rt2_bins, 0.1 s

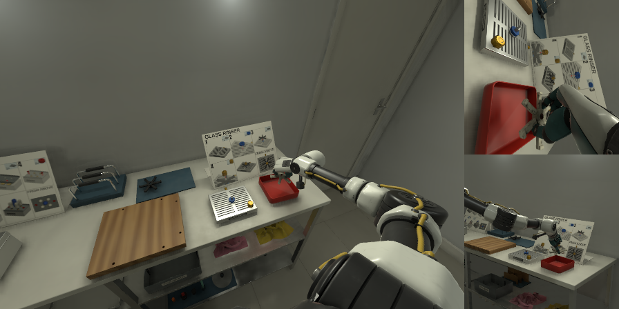R 435 -627 113, 23 -40 -89, 87 49 0, 19, tips 15 23 125, 15 69 126, 7 45 63, -10 43 56, -22 42 51. Base. Head -36 36. Camera 62 -58 705, 66 -47 -59, -58 -81 0

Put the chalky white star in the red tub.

0 128 128 127 129 129 127 244 128 127 128 128 128 128 128 128 129 128 127 129 128 128 128 128 128 128 128 128
